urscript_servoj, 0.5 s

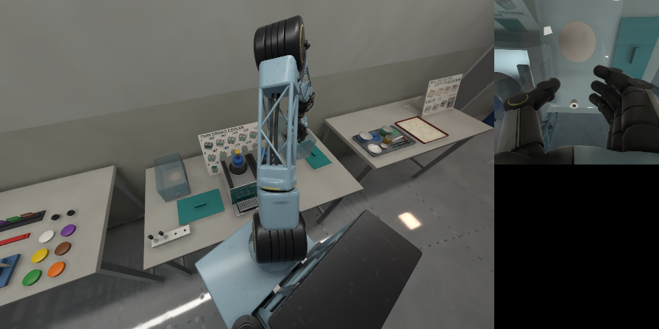R joints 35 40 -28 101 26 44 33, 449 -560 267, 1 -1 -100, -33 -95 0, 57, tips 0 -43 177, 30 38 179, 0 38 178, -30 38 178. Torso joints 587. Base. Camera 0 155 993, 49 -39 -78, -62 -79 0
servoj([0.6099, 0.7068, -0.4865, 1.7574, 0.4565, 0.7764, 0.5773])
rq_move(160)
set_thumb([0.000, -0.043, 0.177])
set_index([0.030, 0.038, 0.179])
set_middle([0.000, 0.038, 0.178])
set_ring([-0.030, 0.038, 0.178])
set_torso([0.587])
set_base([0.000, 0.000, 0.0000])

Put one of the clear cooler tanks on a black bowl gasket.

servoj([0.4877, 0.4816, -0.5960, 1.8827, 0.3501, 0.8752, 0.6410])
rq_move(110)
set_thumb([0.000, -0.061, 0.174])
set_index([0.030, 0.050, 0.178])
set_middle([0.000, 0.049, 0.178])
set_ring([-0.030, 0.048, 0.178])
